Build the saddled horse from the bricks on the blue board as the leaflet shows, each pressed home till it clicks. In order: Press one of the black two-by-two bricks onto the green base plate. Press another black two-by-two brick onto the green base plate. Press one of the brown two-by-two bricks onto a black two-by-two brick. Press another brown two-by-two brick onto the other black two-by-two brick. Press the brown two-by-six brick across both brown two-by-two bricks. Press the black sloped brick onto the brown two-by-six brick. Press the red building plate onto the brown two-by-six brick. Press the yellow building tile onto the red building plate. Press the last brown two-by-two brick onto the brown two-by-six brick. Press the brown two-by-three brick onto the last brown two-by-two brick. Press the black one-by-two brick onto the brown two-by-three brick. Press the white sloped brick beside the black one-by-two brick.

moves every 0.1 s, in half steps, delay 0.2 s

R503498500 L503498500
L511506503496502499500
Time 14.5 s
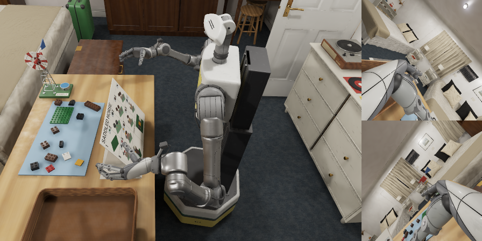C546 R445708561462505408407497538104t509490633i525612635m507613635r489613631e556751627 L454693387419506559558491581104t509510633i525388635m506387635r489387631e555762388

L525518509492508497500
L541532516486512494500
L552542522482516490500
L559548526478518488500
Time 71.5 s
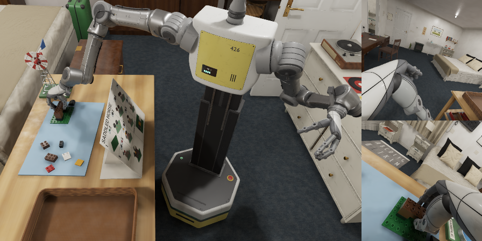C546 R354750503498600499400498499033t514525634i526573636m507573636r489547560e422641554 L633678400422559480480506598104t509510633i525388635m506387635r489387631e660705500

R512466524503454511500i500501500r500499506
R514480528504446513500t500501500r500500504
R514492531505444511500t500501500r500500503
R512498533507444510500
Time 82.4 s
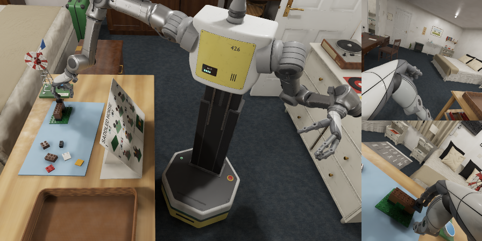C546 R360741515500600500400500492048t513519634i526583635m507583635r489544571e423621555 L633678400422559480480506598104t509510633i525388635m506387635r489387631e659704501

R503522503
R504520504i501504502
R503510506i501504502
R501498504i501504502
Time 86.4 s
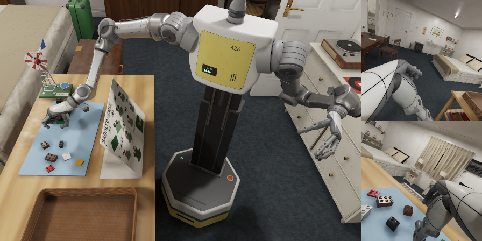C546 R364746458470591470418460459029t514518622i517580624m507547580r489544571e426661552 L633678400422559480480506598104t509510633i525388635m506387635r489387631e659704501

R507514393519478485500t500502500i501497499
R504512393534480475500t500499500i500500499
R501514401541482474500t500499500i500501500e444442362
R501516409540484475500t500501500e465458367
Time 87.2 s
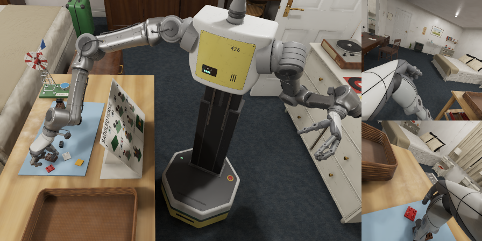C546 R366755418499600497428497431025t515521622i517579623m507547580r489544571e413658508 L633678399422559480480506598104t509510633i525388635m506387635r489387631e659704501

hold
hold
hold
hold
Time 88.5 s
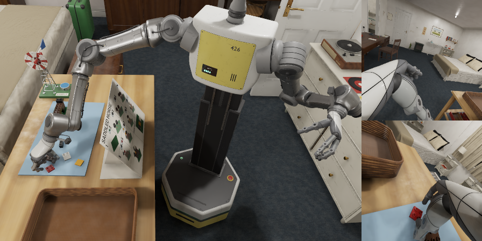C546 R367760416500600500429500429024t515522622i517579623m507547580r489544571e414662502 L633678400422559480480506598104t509510633i525388635m506387635r489387631e659704501

hold
R501500501
hold
hold
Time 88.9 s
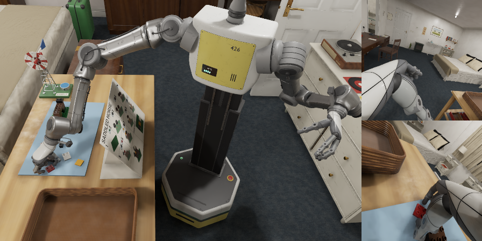C546 R367765416500600500429500429024t515522622i517579623m507547580r489544571e415666501 L633678400422559480480506598104t509510633i525388635m506387635r489387631e659704501

Rt500502500i500499501
Rt501505500i500496501
hold
Rt501505500i501495500
Rt501505500i501494500
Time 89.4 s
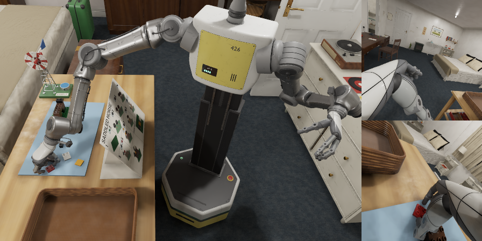C546 R367765415500600500429500429022t515524622i517578624m507547580r489544571e415666500 L634678400422559480480506598104t509510633i525388635m506387635r489387631e659704501

Rt501505500
Rt501505500i501494500
Rt500501500i500498499
Rt500503499i500495498m500500498r500500499
Rt500504499i501494498m500500496r500500497
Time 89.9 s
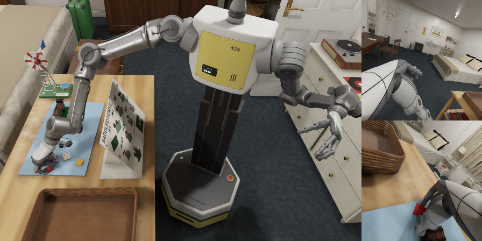C546 R367765415500600500429500429013t516531622i517574624m507547580r489544571e415666501 L634678400422559480480506598104t509510633i525388635m506387635r489387631e659704501

R504500501t500505498
R504492501t500505499m500500497r500500497
R503486503t500504499m500500497r500500497
R503482503t500504499m500500497r500500497
R503476503t500505499m500500497r500500497
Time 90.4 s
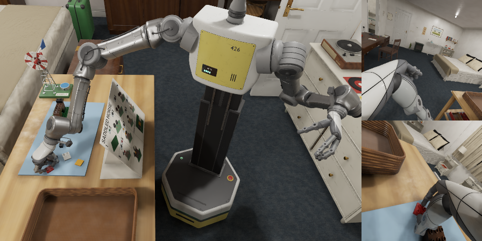C546 R367764416500600500429500429012t517532622i518572624m507547575r489544567e415665501 L633678399422559480480506598104t509510633i525388635m506387635r489387631e659704501

R500462514499504501500t500505499m500500497r500501497
R498454530497508503500
R495458561493514510500m500501498r500501498
R492466589488520517500
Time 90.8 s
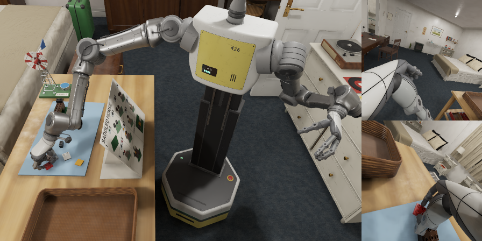C546 R367759417499600500429499430012t517532622i518572624m507547572r489544564e414661504 L633678399422559480480506598104t509510633i525388635m506387635r489387631e659704501

R490474605486522522500e517502606
R490480607485522525500e523504598
R489482606490524518500e520494584
R486482603493524510500e515478570
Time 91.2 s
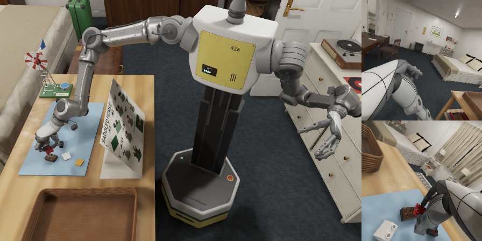C546 R364751437484598492420483443012t517532622i518572624m507548570r489545562e415659524 L633678400422559480480506598104t509510633i525388635m506387635r489387631e659704501

R486484603496524504500e510464560
R486484603499524501500
R486482603500524497500
R484482604500524494500
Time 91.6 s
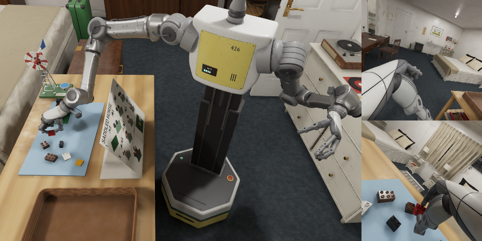C546 R360747459476597491412475459012t517532622i518572624m507548570r489545562e418655540 L633678400422559480480506598104t509510633i525388635m506387635r489387631e659704501

R484480604497524486500
R483482603493522479500e501424524
R482484602492522474500e501422516
R482488599493522473500e504438516
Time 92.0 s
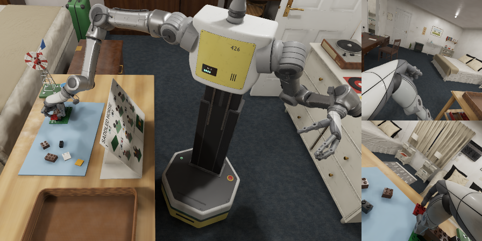C546 R357744482483598493405481476012t517532622i518572624m507548570r489545562e420643549 L633678400422559480480506598104t509510633i525388635m506387635r489387631e659704501

R488504579496518482500e507476516
R494518554497512491500e504504510
R497512525e500508503
Re500502500
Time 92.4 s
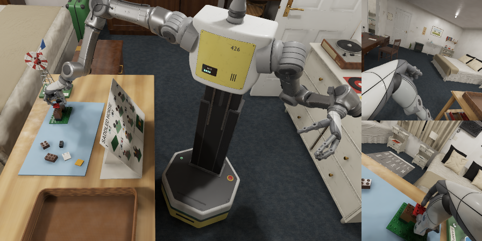C546 R354744501497599489400496491012t517532622i518572624m507548570r489545562e421631553 L633678400422559480480506598104t509510633i525388635m506387635r489387631e659704501

hold
hold
R501498499500500500500
hold
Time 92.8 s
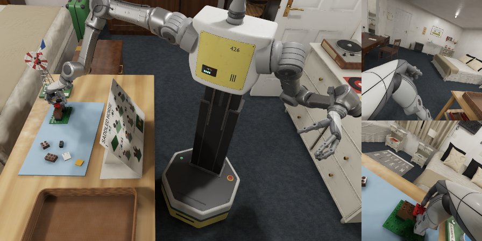C546 R354745503498599489400497492012t517532622i518572624m507548570r489545562e421632554 L633678400422559480480506598104t509510633i525388635m506387635r489387631e660705500

hold
R501502501500502500500
R501506499499502501500
R501508499499502501500
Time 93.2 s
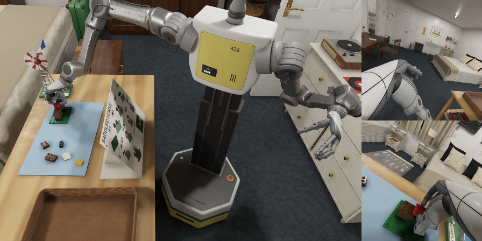C546 R353745503498599489400497493012t517532622i518572624m507548570r489545562e421632554 L633678400422559480480506598104t509510633i525388635m506387635r489387631e660705500

R503506500
R501504499
R501502499
R503504500
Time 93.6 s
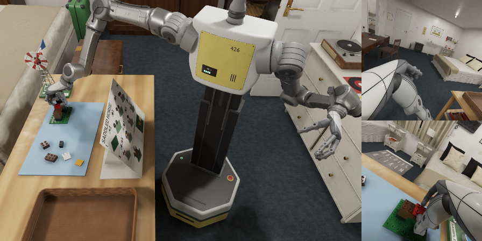C546 R353747503497599488400497494012t517532622i518572624m507548570r489545562e422634554 L633678400422559480480506598104t509510633i525388635m506387635r489387631e660705500

hold
R501504499
hold
hold
R503502500t500504499i500496499r500501500
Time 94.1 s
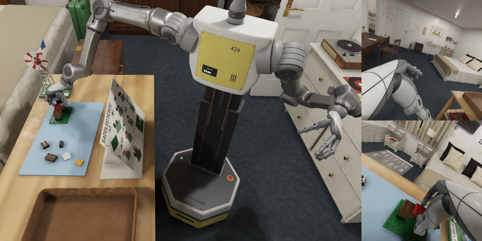C546 R353748503497599488400496494013t517531622i518572624m507548570r489545562e422635554 L634678400422559480480506598104t509510633i525388635m506387635r489387631e660705500

Rt500501500i500499500r500501500
R503500500t500499500i500501500r500499500
Rr500499500
R503498500t500498500
R504494499i500502500
R514486497507500499500t499497500i499504500
R524480496511500497500t499493500i499507500m500499503r500499503
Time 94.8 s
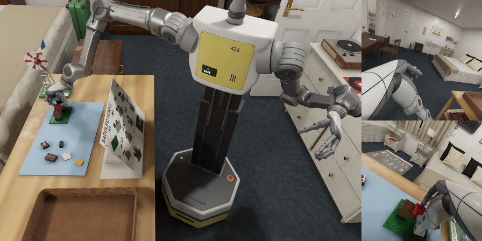C546 R353748503497599488400497494014t516530622i518573623m507548570r489545562e422635554 L633678400422559480480506598104t509510633i525388635m506387635r489387631e660705500

R531492498514500497500t499492500i499506500m500499506r500499506
R533508499516500496500i500503500m500500507r500499506
R518514499m500500506r500500505
R506514500504500499500r500500503
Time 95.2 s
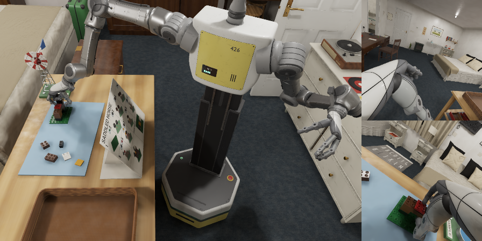C546 R359746503499600497400499494025t515523622i517580623m507547575r489544566e420629552 L634678400422559480480506598104t509510633i525388635m506387635r489387631e660705500

R504520501i500500501m500500502r500500502
R504522501m500500501
R504522501r500500501
hold
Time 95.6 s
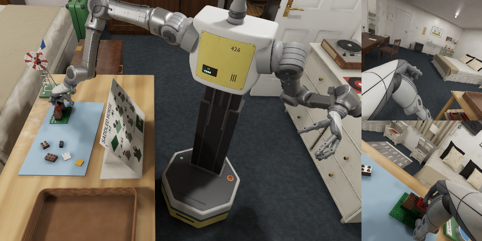C546 R360748503499600500400499494026t515521622i517579622m507547579r489543570e420631551 L634678400422559480480506598104t509510633i525388635m506387635r489387631e660705500

R501512501i499501503
R501502501
R501496501i499501503
R501494501
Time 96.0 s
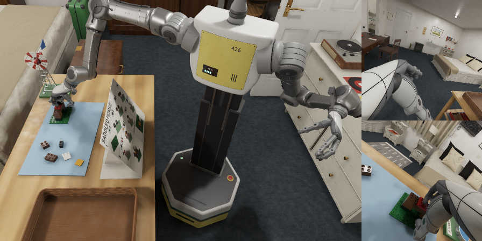C546 R360748503498600500400498494026t515521622i517579622m507547580r489543571e420632551 L634678400422559480480506598104t509510633i525388635m506387635r489387631e660705500

hold
Ri499502501
hold
hold
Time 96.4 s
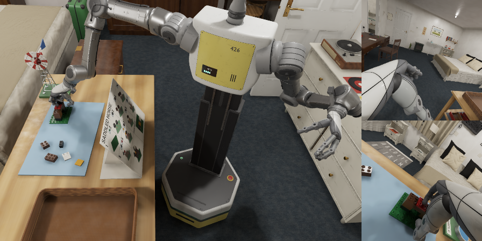C546 R360747503500600500400500494026t515521622i516580625m507547580r489543571e420630551 L633678400422559480480506598104t509510633i525388635m506387635r489387631e660705500

R510484485500494500500
R519472465500484503500i500502500
R533480440500472508500i500500499
R546498419498464516500i500499498
R551508409498460521500
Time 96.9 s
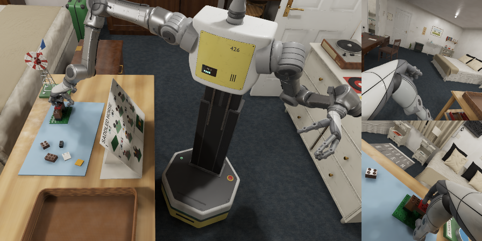C546 R362744500499600500401499488027t515521622i516581625m507547580r489543571e420627550 L633678400422559480480506598104t509510633i525388635m506387635r489387631e660705500

R551512409498460521500
R548512409498460513500e499548490
R547512407500458506500
R547512407501458501500
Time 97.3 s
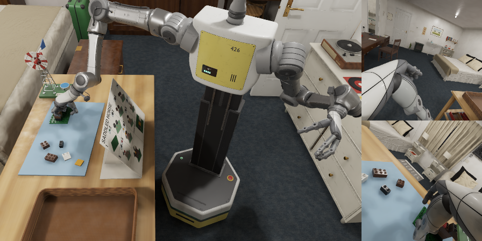C546 R372745481485599498409486460026t515521622i517580623m507547580r489543571e420637551 L633678400422559480480506598104t509510633i525388635m506387635r489387631e660705500

R548512409503460500500
R548510409504458499500
R545510409503458497500
R542508409504460490500
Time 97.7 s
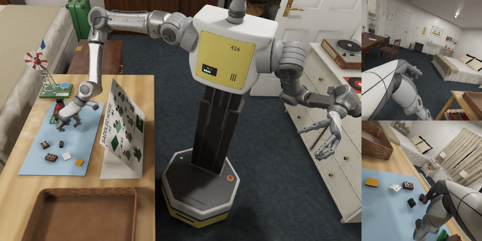C546 R381748461484599495426484434026t515521622i517580623m507547580r489543571e419646546 L633678400422559480480506598104t509510633i525388635m506387635r489387631e659704501

R544510407509460486500
R544514407510460485500
R542518414510462485500
R531526437507472490500
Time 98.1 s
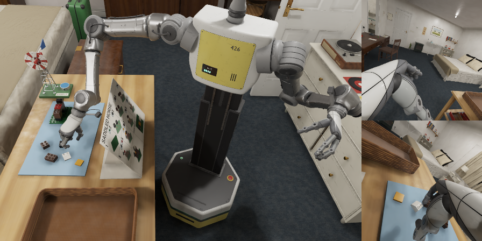C546 R391751440491600495450492414026t515521622i517580623m507547580r489543571e415650534 L633678400422559480480506598104t509510633i525388635m506387635r489387631e659704501

R519530462504482496500
R510520485
hold
R503498503
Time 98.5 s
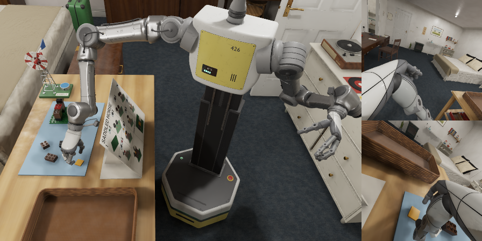C546 R398758426500600500470500405026t515521622i517580623m507547580r489543571e412652518 L633678399422559480480506598104t509510633i525388635m506387635r489387631e659704501

hold
R503502500
R500520500
R500536503499498499500
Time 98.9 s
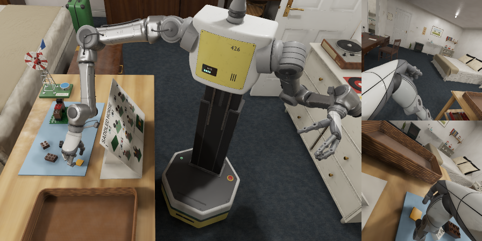C546 R399758425500600500471500404026t515521622i517580623m507547580r489543571e412653517 L633678400422559480480506598104t509510633i525388635m506387635r489387631e659704501

R501532501
R501516501
R501504501
hold
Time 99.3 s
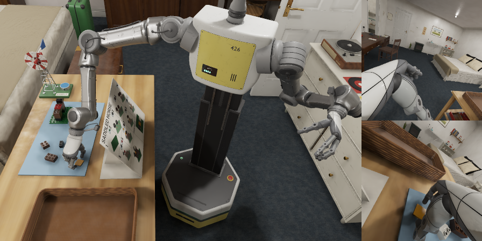C546 R399765425501600500472500404026t515521622i517580623m507547580r489543571e413659516 L633678399422559480480506598104t509510633i525388635m506387635r489387631e659704501

hold
R501500501i500500501
Rt500501500i500499501
Rt501504500i501496500
Ri501495500
R503502503501500501500t501504500
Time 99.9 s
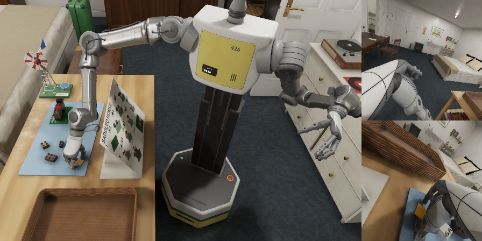C546 R399765425501600500472500404026t515521622i517580623m507547580r489543571e414659516 L634678400422559480480506598104t509510633i525388635m506387635r489387631e659704501

Rt501504500i500495500
Rt501504500
Rt501504500i501495500
Rt501504500i501495500
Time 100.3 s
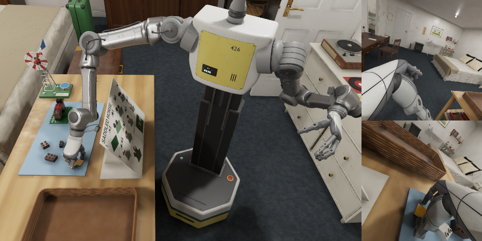C546 R399765425500600500472500404019t516526622i517577623m507547580r489543571e414660516 L633678399422559480480506598104t509510633i525388635m506387635r489387631e659704501

Rt501504500
Rt500499500i500498500
Rt500502499i500497499
Rt500504499i500495499m500500497r500500497
R501500504t500505499i501495499
R501492504t500504499m500500496r500500497
R501486501i501495499m500500497r500500497e494482497
